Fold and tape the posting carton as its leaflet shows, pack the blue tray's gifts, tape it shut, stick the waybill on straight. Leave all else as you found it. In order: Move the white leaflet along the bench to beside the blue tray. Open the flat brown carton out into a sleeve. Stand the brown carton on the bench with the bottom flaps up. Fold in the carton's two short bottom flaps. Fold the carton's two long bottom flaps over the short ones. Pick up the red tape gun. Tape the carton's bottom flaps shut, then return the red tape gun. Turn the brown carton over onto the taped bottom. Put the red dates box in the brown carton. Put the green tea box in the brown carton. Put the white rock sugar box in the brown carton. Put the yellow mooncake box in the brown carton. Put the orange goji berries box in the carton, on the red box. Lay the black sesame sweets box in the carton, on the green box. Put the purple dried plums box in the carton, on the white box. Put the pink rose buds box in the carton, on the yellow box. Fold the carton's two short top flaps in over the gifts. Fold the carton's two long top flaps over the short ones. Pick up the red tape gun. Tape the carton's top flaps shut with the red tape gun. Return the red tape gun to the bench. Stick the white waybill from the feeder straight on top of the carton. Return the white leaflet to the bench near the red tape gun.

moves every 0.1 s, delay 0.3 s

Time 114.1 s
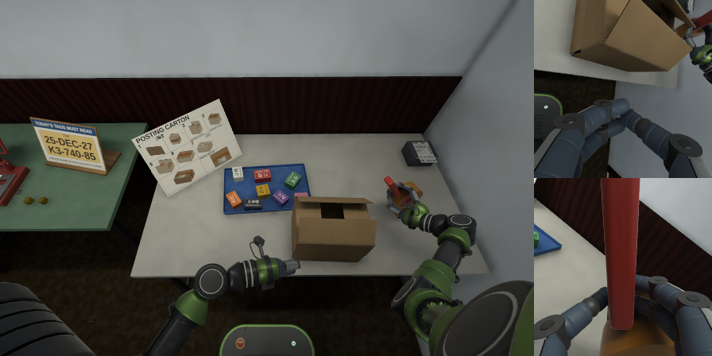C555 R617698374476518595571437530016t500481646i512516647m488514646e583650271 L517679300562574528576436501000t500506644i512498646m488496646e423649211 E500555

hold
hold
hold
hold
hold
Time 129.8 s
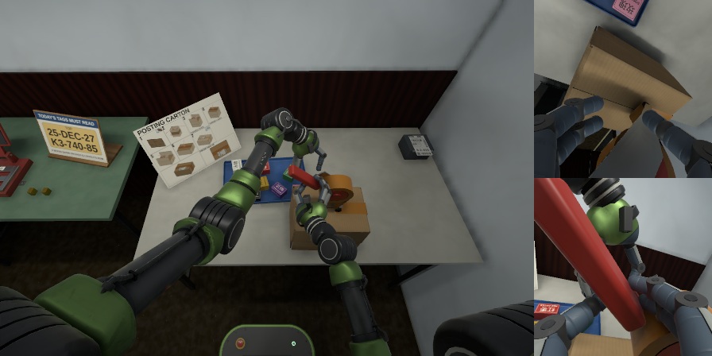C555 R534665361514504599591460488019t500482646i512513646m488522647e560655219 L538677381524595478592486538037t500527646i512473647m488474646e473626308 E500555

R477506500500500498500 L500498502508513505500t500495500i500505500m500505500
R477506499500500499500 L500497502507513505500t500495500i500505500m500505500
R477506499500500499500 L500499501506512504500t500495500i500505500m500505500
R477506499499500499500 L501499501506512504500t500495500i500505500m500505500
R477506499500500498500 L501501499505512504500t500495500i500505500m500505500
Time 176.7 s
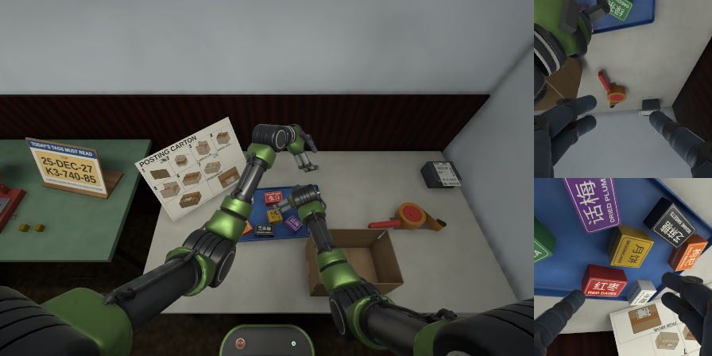C555 R516726374455587520429479433079t500451645i512548646m488548647e549654268 L540669388563578498516489598055t500536645i512465647m488465646e467640293 E500555

R471504472497466483500 L518498480498501494500
R472504470497465484500 L519497477498502493500
R472504469496465484500 L521498475497502493500
R474504469496466485500 L521499473497503493500
R477504472497471487500 L519499475497503494500
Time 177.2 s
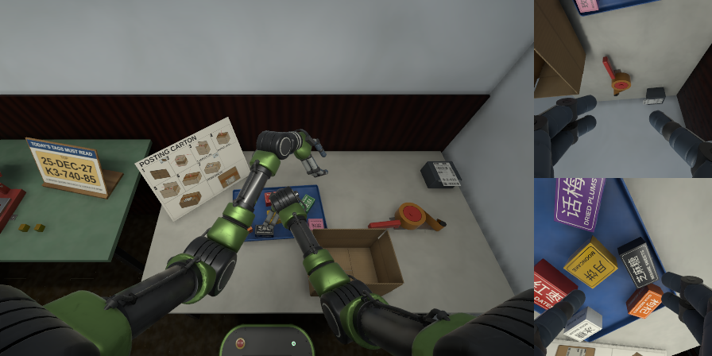C555 R503729360479598495474490404079t500451645i512548646m488548647e544654268 L548667380570571496517490598055t500536645i512465647m488465646e467643288 E500555

R483503478498478490500 L514500479497502495500
R490501487498487495500 L508500487498501497500
R496500494499494498500
L501499498
hold
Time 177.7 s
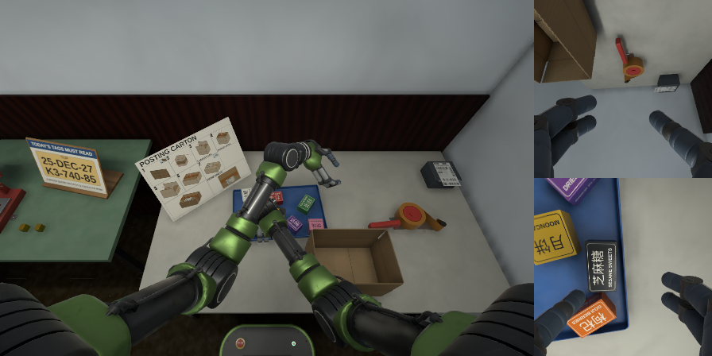C555 R494730350502599487513487402079t500451645i512548646m488548647e540653268 L556667370576565490519493598055t500536645i512465647m488465646e468645284 E500555

hold
hold
hold
L500499498
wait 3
B502500500
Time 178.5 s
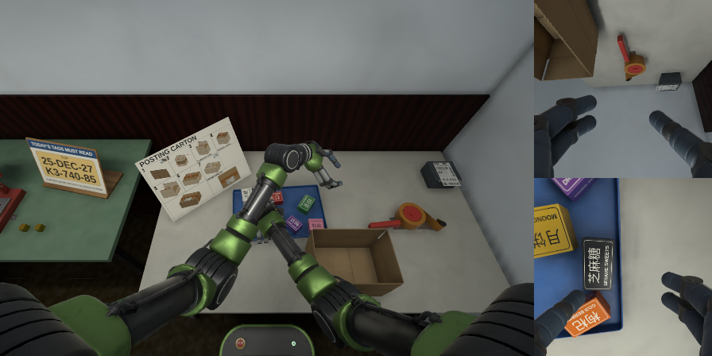C555 R494731349502599486514486402079t500451645i512548646m488548647e540653268 L556667370576564490519493598055t500536645i512465647m488465646e468645284 E500555

B508498500
B518494500
L501500502 B529491500
B538489500
B545487500
B549485501
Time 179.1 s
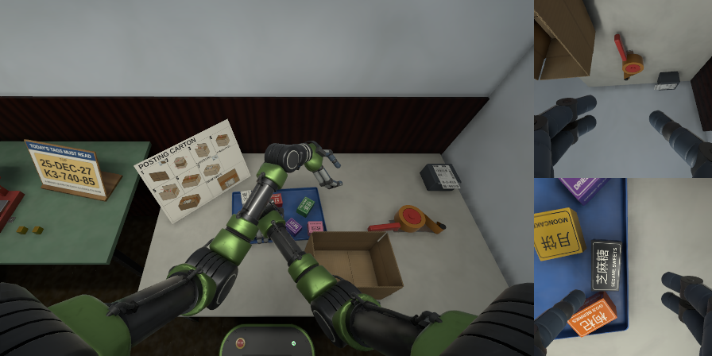C555 R495730351502599487514487402079t500451645i512548646m488548647e541653271 L556667371576564490519492598055t500536645i512465647m488465646e469646287 E500555

B550484501
B547485500
B543487500
B536489500
B528492500
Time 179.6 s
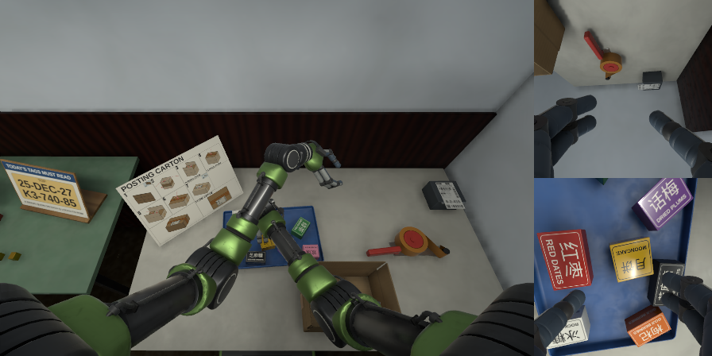C555 R494731349502599486514486402079t500451645i512548646m488548647e540653266 L556667370576564490519493598055t500536645i512465647m488465646e468645283 E500555

B518495500
hold
hold
hold
hold
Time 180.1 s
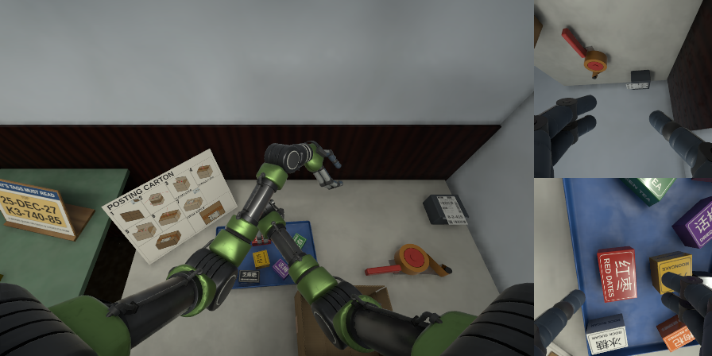C555 R494731348502599486514486402079t500451645i512548646m488548647e539653265 L556667369576564490519493598055t500536645i512465647m488465646e467646281 E500555

hold
L500501503
hold
hold
hold
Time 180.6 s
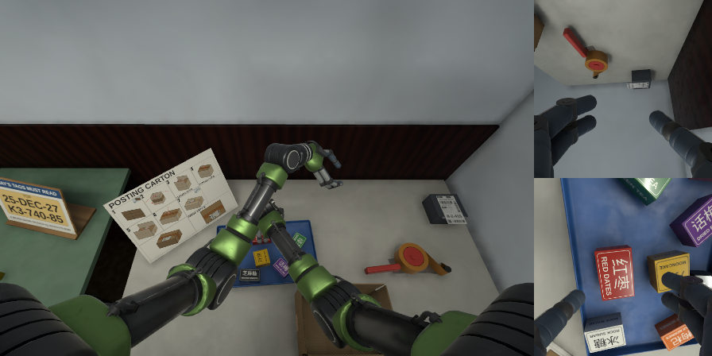C555 R494731350502599486514486402079t500451645i512548646m488548647e540653268 L556667370576564490519493598055t500536645i512465647m488465646e468645284 E500555

R500501498t500502500i500499500m500499500
R501513498t500506500i500495500m500495500
R503526499
R503533498t500506500i500495500m500495500
R502533498t500506500i500495500m500495500
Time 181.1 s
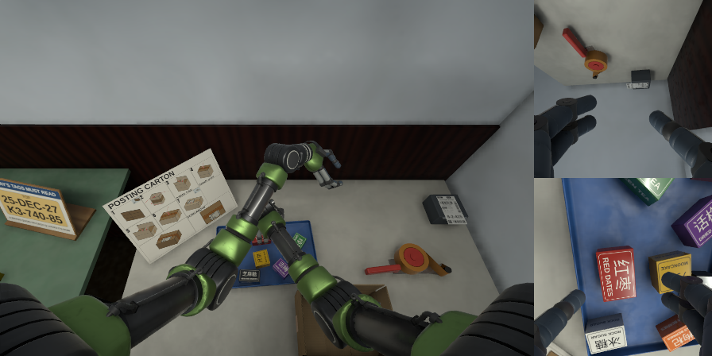C555 R494731349502599486514486402078t500452645i512548646m488548647e540653268 L556667370576564490519493598055t500536645i512465647m488465646e468646284 E500555

R501529498t500505500i500495500m500495500
R501524499t500505500i500495500m500495500
R500515499t500505500i500495500m500495500
R500507499t500505500i500495500m500495500
Rt500500501i500495500m500495500
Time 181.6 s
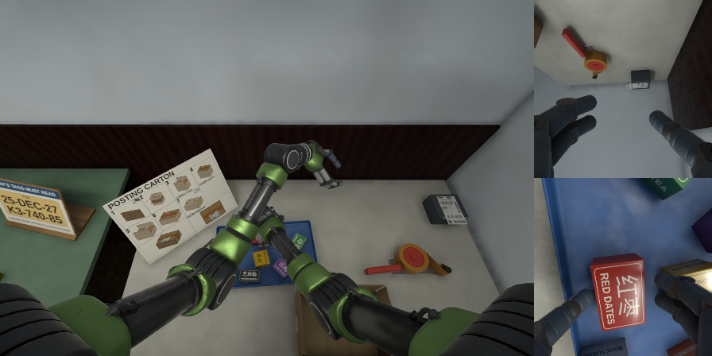C555 R495745349502599486514486402062t500461645i512540646m488540647e538652271 L556667370576564490519493598055t500536645i512465647m488465646e468645284 E500555

Rt500498500i500495500m500495500
Rt500498500i500495500m500495500
Ri500495500m500495500
Ri500495500m500495500
Ri500499500m500499500
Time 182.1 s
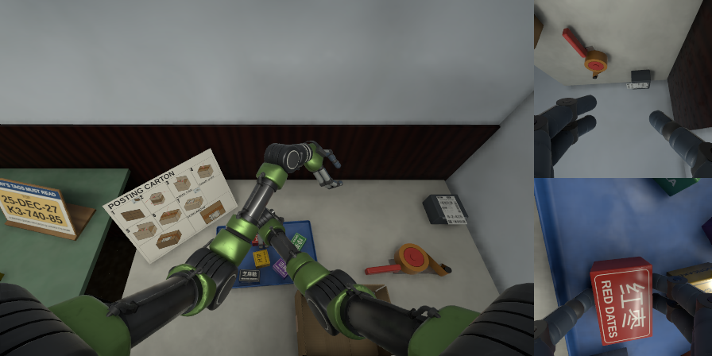C555 R495748349502599486514486402052t500463645i512532647m488532647e537651273 L556667370576564490519493598055t500536645i512465647m488465646e468645284 E500555

Rt500505500i500499500m500498500
R500497499t500509499i500496499m500496499
R500485499t500512498i500493498m500493498
R500471499t500510498
R502462498500502500500t500510498i500491498m500491498
R505461495500504501500
